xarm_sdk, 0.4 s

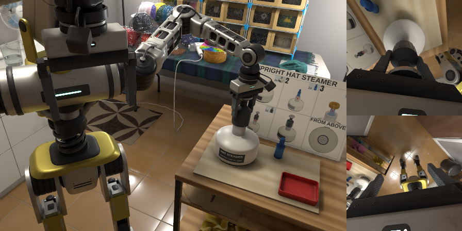R 402 23 494, 0 0 -100, 0 -100 0, 110. L 136 569 202, 0 0 -100, 5 -100 0, 61. Base. Camera 824 -39 735, -76 37 -54, 42 91 3
right.set_servo_cartesian([402.4, 23.1, 493.8, 180.0, 0.0, 0.0])
right.set_gripper_position(850)
left.set_servo_cartesian([135.7, 568.6, 202.4, 180.0, 0.0, 3.0])
left.set_gripper_position(470)
base.move(0.0, 0.0, 0.0)

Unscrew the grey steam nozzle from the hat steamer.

right.set_servo_cartesian([402.8, 23.6, 493.8, 180.0, 0.0, 0.0])
left.set_servo_cartesian([136.2, 569.4, 202.5, 180.0, 0.0, 54.4])
left.set_gripper_position(394)
base.move(-0.2, 0.0, 0.0)
